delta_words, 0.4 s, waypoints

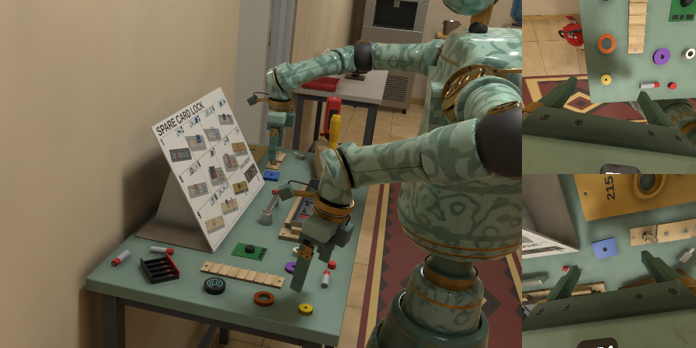R 84 526 1503, 0 100 1, 18 -1 98, 110. L 134 522 851, -14 99 8, 50 0 87, 110. Base. Camera 613, 3 37 93, 100 -8 0

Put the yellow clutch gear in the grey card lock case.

R right 1 down 26 near 1 L down 26 tipaway 0 B500500500
